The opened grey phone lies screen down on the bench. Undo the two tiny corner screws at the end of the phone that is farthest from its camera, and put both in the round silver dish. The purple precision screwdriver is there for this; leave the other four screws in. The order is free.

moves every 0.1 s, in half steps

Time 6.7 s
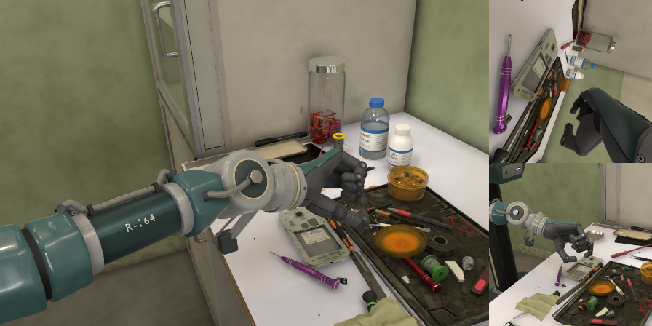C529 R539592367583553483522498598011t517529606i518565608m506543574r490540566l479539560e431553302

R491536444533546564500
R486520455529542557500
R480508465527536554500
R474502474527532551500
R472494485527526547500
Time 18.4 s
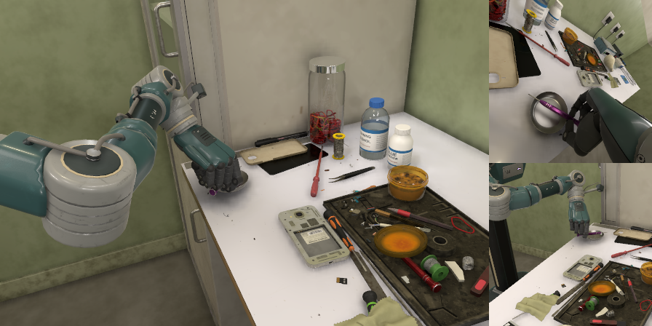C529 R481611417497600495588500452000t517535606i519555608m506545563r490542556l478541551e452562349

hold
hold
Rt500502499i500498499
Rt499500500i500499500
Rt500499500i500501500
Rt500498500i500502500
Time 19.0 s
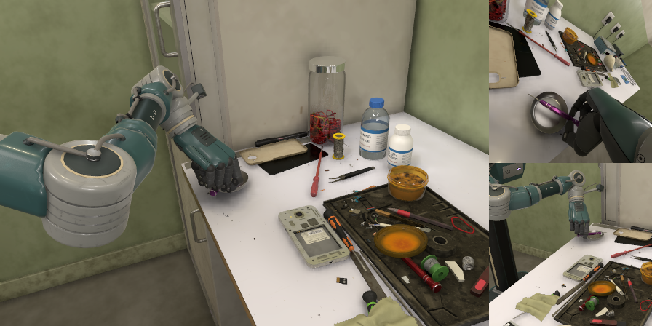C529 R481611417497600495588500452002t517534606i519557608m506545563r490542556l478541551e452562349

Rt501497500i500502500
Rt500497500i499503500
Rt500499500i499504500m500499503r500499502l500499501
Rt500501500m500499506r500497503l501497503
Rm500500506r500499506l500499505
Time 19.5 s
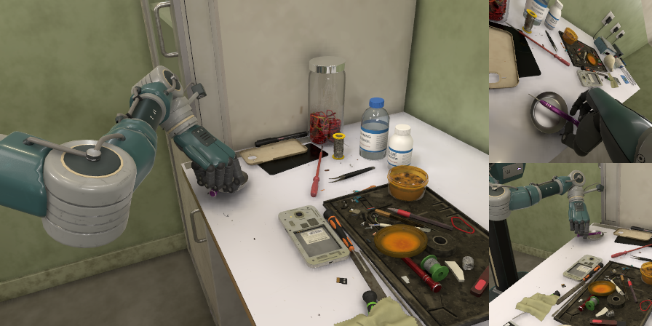C529 R481611417497600495588500452006t517532606i518561608m506544567r490540559l479539553e452562349

Rm500500506r500500504l500499504
Rm500499505r500499503
Rm500499504r500500502l501500502
Rm500500502r500500502
R498494501m500500502r500500502l501500502
R498488501r500500502l500500502
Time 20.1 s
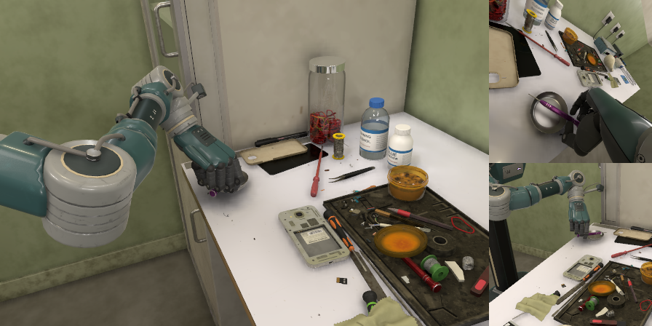C529 R481610417497600495588500452005t517532606i518562608m506543573r490540564l479539558e452562349

R498482501r500500502e506482501
R496476500t500498500i500502499e510470501
R498470501e513460499
R498464501i500501500e513456499
R498460501e513450499
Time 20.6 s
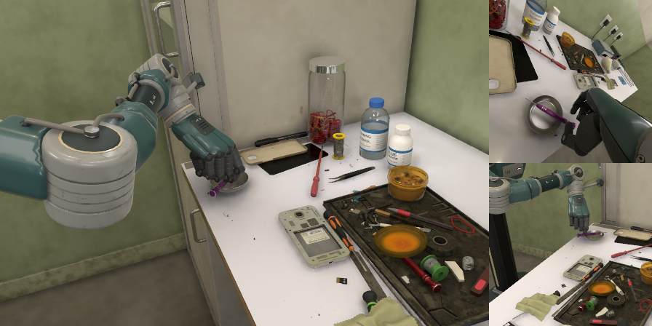C529 R481604417497600495588500452008t517531606i518563607m506543574r490540566l479539559e455555349

R496468500e510460501
R498482501
hold
R498498501
hold
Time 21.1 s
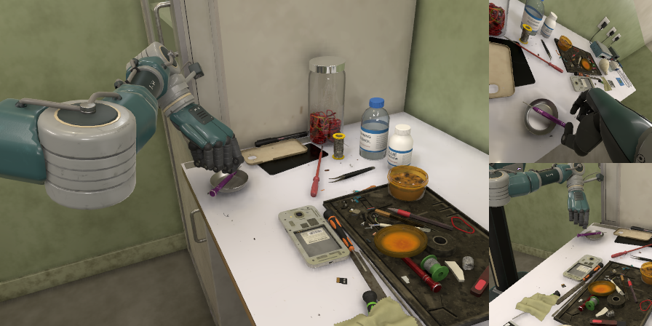C529 R481600417497600495588500452008t517530606i518563608m506543574r490540566l479539559e456550349

hold
Rt500497505i500503505m500500504
Rt501487514i498517515m499505522
Rt502471518i502532517m498527543
Rt500467512i504534509m498552543
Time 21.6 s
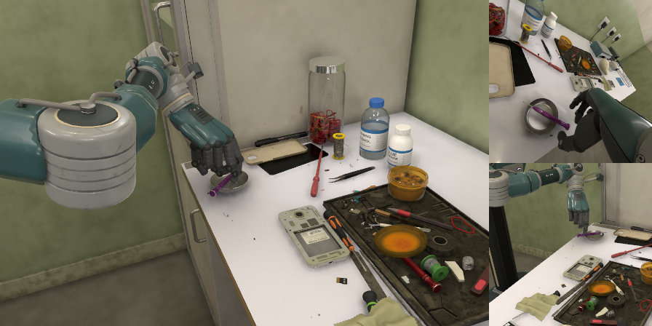C529 R481600417497600495588500452051t519509624i518591626m504558611r490540566l479539559e456550349

Rt497474502i506522500m500554524
Ri505509498m502534506
Rt498493498m502516500
hold
hold
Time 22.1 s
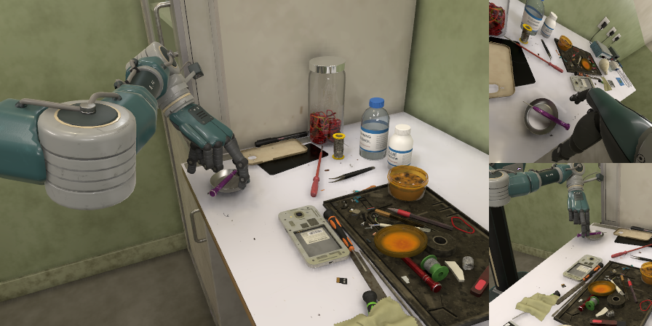C529 R481600417497600495588500452096t516488623i524604625m506606626r490540566l479539559e456550349

R499496503500486500500t499506501i500499500m500499499e502482492
R500492504500468500500t499512501i500493500m500493499e503462479
R501488506500448500500t500516501i500490500m500488500e500460462
R501486509498434501500t500513500i500491499m500487500e494474449
R499484510497426499500t500513500i500490499m500487500e489488445
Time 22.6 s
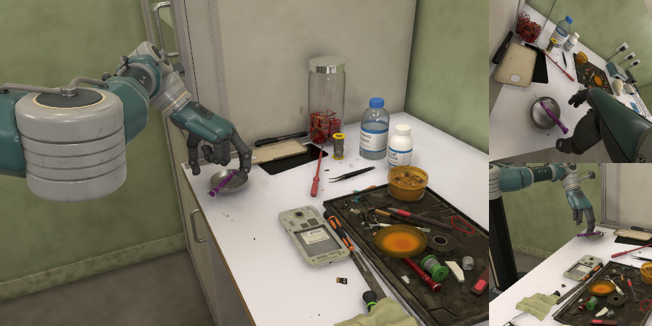C529 R482598419499600493599501489071t515506624i523591625m506592625r490540566l479539559e456543343

R500484512497424499500t500514500i500488500m500488500
R502488511497424499500t500515500i500487500m500488500
R502488511496424498500t500512500i500487500m500488500
R501490509495424496500t500509500i500488500m500488500
R499490510495424496500t500507500i500488500m500488500
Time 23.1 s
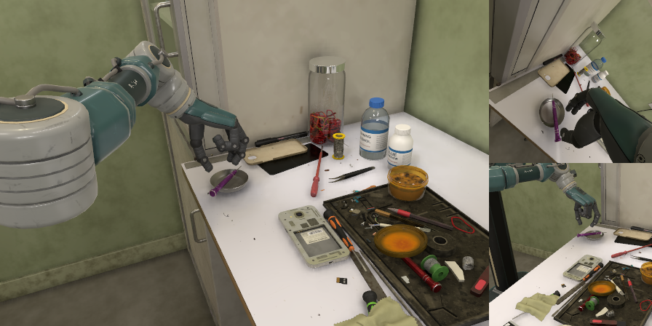C529 R482595421506599491585500553032t515525624i523571625m506573625r490540566l479539559e452541330

R499492510494424494500t500502500i500495500m500490500e487482464
R499494510493424493500t500503500i500496500m500495500e489480471
R500496507492424491500m500500499
R498498508493424488500t501509498i500495499m500497499r500501498l500500499
R500500507495424484500t500501500i500499500m500499500r500501500l501500500
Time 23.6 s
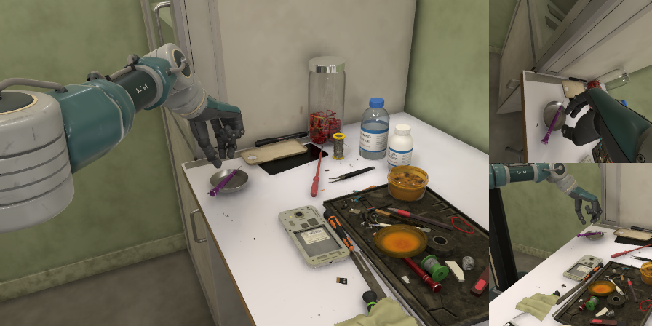C529 R483594423517598492540500591020t515530624i524564625m506566624r490540565l478539559e450537324

R498502508497424483500t500505499i500497500m500496500r500500499l500500499
R499504506497424481500t500497501i500501501m500501501r500500501l500500501
R498506504500424477500i500501500
R498508504503424475500
R499510503506424475500
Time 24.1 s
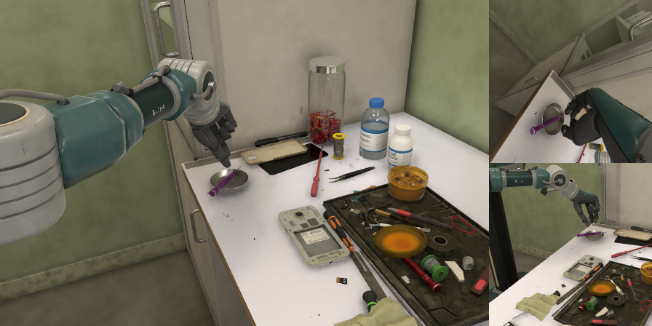C529 R484596425536593512470500595020t515530624i524564625m506565625r490541566l478539560e449538322

R499512503510422475500
R499514503515422474500e494540499
R501516502520422476500
R504514502525426475500
R503514501523438481500
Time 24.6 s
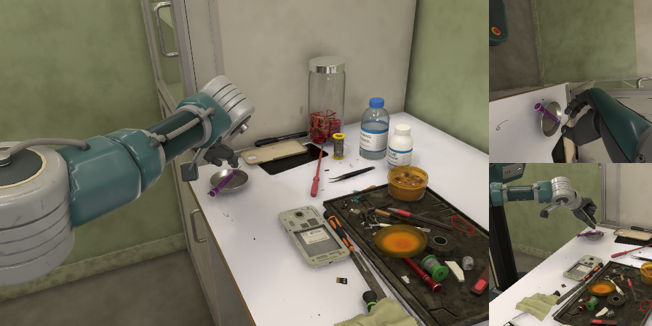C529 R485599426535579550418499558020t515529624i524564625m506565625r490541566l478539560e448549322

R503510501519454486500
R499504503511474491500
R498500501
hold
hold
hold
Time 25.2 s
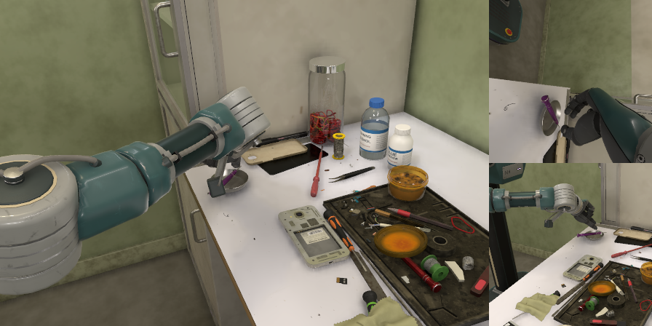C529 R485599427530574560410500544020t515529624i524564625m506565625r490541566l478539560e448553325

R496512498
R496524493
R496530493500502500500e496508498
R499526498
R498524501
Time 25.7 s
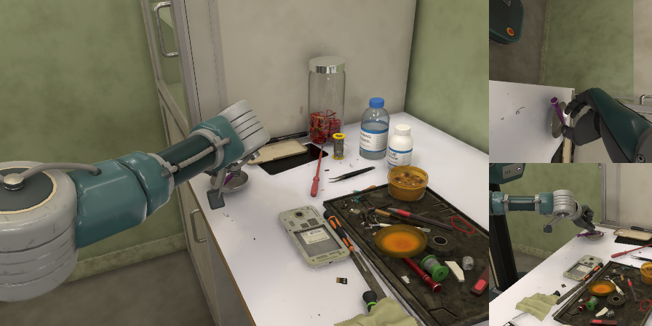C529 R485604426530574560411500545020t515529624i524564625m506565625r490541566l478539560e447555324

R497522502
R497516502
R498512501
hold
hold
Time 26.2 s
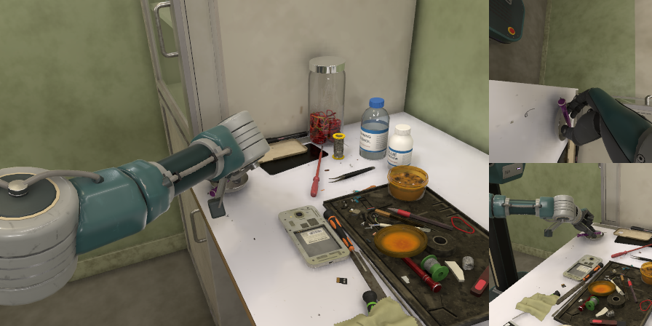C529 R485608426530574560411500545020t515529624i523564625m506565625r490541566l478539560e446557325

R500502500i501501501
R500500500
R500500500t500505500i501496500m500495500
Ri500494500
Rt500505500i500494500m500495500
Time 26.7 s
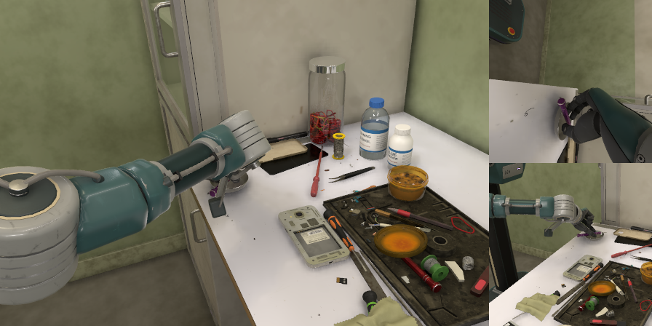C529 R485607426530574560411500545012t515533625i523560626m506561625r490541566l478539560e447557325

Rt500505500i500494500m500495500
Rt500505500i500494500m500495500
Rt499505500i500494500m500494500
Rt500500499i500499499m500494499
Rt500504499i500496499m500499499
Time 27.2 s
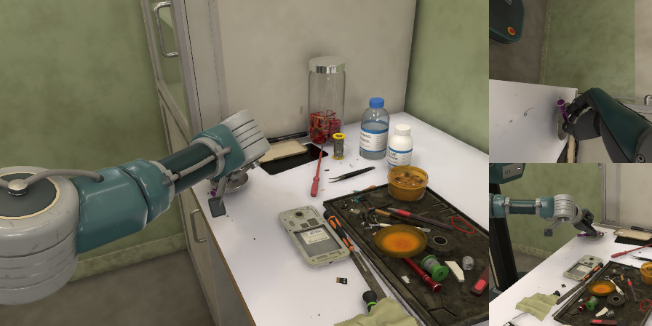C529 R485607426530574560411500545005t515535625i524556626m506554626r490541566l478539560e447557325

Rt501510497i499495498m500499498r500500498l501500498
Rr500500497
Rm500497498l501500497
Rt501508498i499495498m500497499r500500497
Rr500500497l500500498
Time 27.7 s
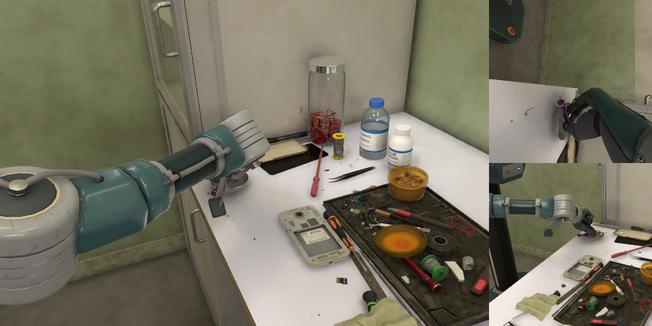C529 R485607426530574560411500545003t515537625i523556626m506556625r490540562l479539556e447557325

Rl500500498
Rr500501497l500501498
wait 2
R498496501r499501499l500501499
R498488501
R498476501t501507498i500495499
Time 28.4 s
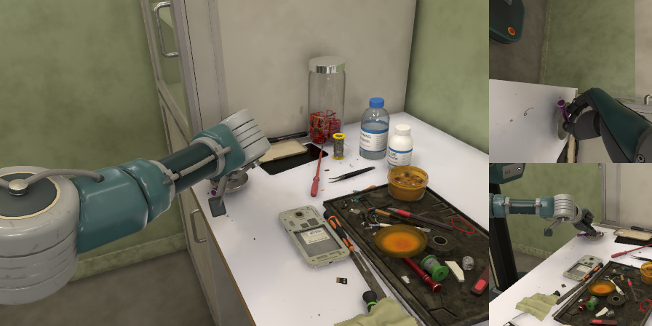C529 R485607426530574560411500545003t515537625i524556626m506556625r490542558l479541553e447556325

R497466499t501506498m500498499
R497460499r500500501l500499501
R497460499e505478497
R498472501
hold
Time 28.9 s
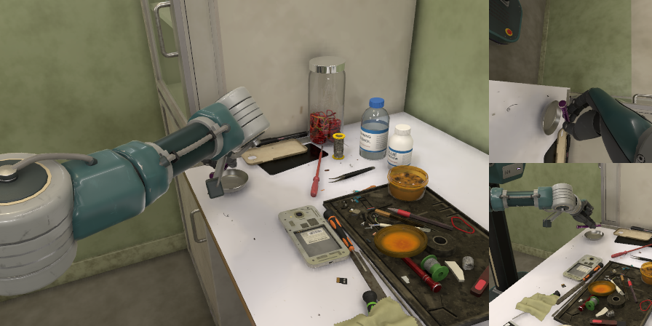C529 R485598425530574560411500545003t515537625i525555626m506556625r490542559l478540554e447552323

R497498502
hold
hold
R499494494492510505500
R501488487483522511500
R506480475475536516500t502506498r500500501
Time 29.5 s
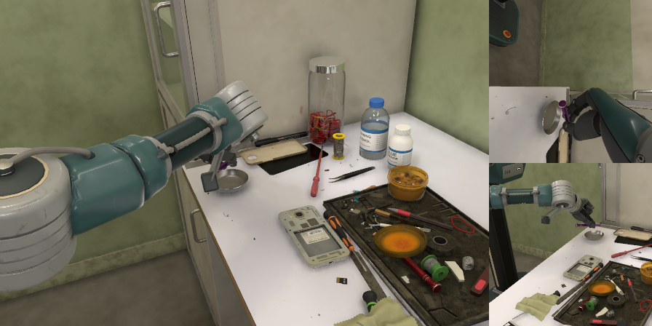C529 R486598424531578554414500551003t515537625i525555626m506556625r490542559l478540554e447550323

R509476469469544522500
R513476464466550528500
R514478465468552532500
R515480464471552537500e508460505
R515480464474552538500
